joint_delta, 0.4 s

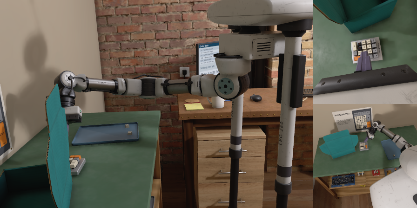R joints 54 81 -73 78 -76 83 -49, 852 -50 86, 16 53 -83, 96 -29 -1, 0. Torso joints 602. Base. Camera 832 965 475, -29 -92 -27, -95 31 -5

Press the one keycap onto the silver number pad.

R590526503563562681243522 B500500500
